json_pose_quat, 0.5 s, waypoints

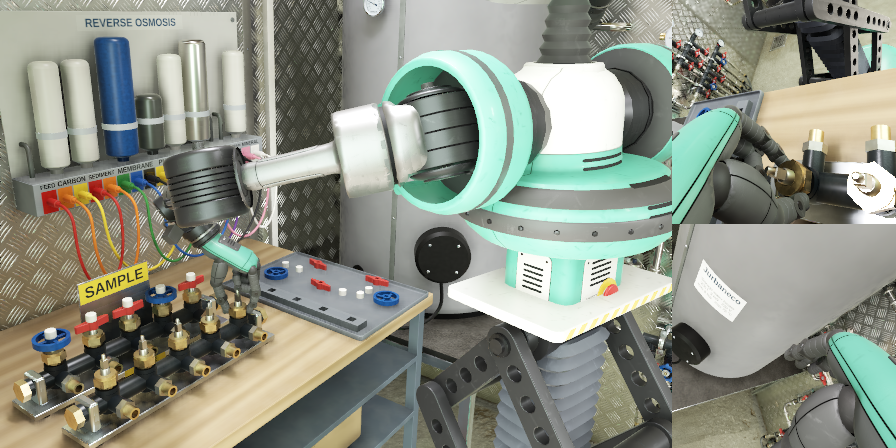R 265 -355 486, -1 0 -100, 88 -48 -1, 96, tips 15 -12 123, 21 106 124, 4 106 125, -13 107 122, -28 104 102. L 435 288 83, 0 0 -100, 61 79 0, 14, tips 18 -26 124, 15 -65 125, 6 -44 67, -10 -40 59, -21 -40 54. Base. Camera -505 753 597, 77 -56 -32, -58 -81 1
{"right": {"position": [0.265, -0.355, 0.486], "rotation": [0.005, -0.859, -0.512, 0.004], "gripper": 0.096, "thumb": [0.015, -0.012, 0.123], "index": [0.021, 0.106, 0.124], "middle": [0.004, 0.106, 0.125], "ring": [-0.013, 0.107, 0.122], "little": [-0.028, 0.104, 0.102]}, "left": {"position": [0.435, 0.288, 0.083], "rotation": [0.001, 0.325, 0.946, -0.001], "gripper": 0.014, "thumb": [0.018, -0.026, 0.124], "index": [0.015, -0.065, 0.125], "middle": [0.006, -0.044, 0.067], "ring": [-0.010, -0.040, 0.059], "little": [-0.021, -0.040, 0.054]}, "base": [0.000, 0.000, 0.000]}

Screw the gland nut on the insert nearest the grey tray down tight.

{"right": {"position": [0.264, -0.355, 0.486], "rotation": [0.005, -0.857, -0.515, 0.001]}, "left": {"position": [0.435, 0.287, 0.083], "rotation": [0.002, 0.467, 0.884, 0.000], "gripper": 0.000, "thumb": [0.019, -0.062, 0.109], "index": [0.022, -0.030, 0.108], "middle": [0.007, -0.044, 0.063], "ring": [-0.011, -0.042, 0.056], "little": [-0.021, -0.042, 0.051]}}
